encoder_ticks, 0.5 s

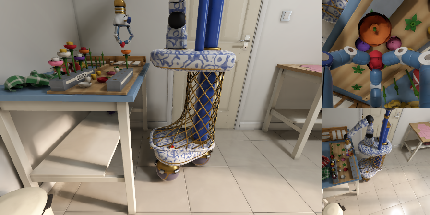R joints -77 20 -62 126 24 46 -11, 385 132 997, 2 0 -100, 99 17 2, 20, tips 0 -19 132, 15 9 132, -15 8 132. Torso joints 573. Base. Camera 167 1120 1015, -1 -92 -39, -100 1 1
1172,2273,1340,3482,2326,2570,1926,20,0,-19,132,15,9,132,-15,8,132,573,0,0,2048

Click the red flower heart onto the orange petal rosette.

1123,2264,1340,3497,2318,2563,1978,5,0,-14,129,8,4,127,-7,5,127,573,0,0,2048
